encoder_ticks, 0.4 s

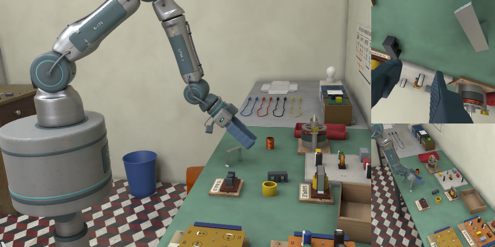R joints 3 47 118 25 -33 -9, 662 -88 102, 68 -26 -68, 35 94 -1, 48. Torso joints 333. Camera 294 -1305 540, 11 95 -28, 99 -14 -6
2081,2584,3388,2327,1674,1946,48,333

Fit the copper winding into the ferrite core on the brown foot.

1988,2620,3265,2488,1734,1829,48,333
